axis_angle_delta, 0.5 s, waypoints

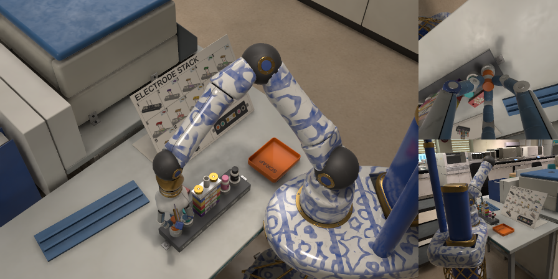R 486 7 953, 0 0 -100, 94 -33 0, 16, tips 0 -17 146, 14 8 147, -13 8 147. Base. Camera 445 692 2111, -5 -64 -77, -100 8 0

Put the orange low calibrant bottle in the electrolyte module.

position: 0.0 0.0 -0.6; rotation: -0.26 -0.88 0.39 0.1; gripper: 1.7; thumb: 0.0 -0.1 0.0; index: 0.1 0.1 0.0; middle: -0.1 0.0 0.0
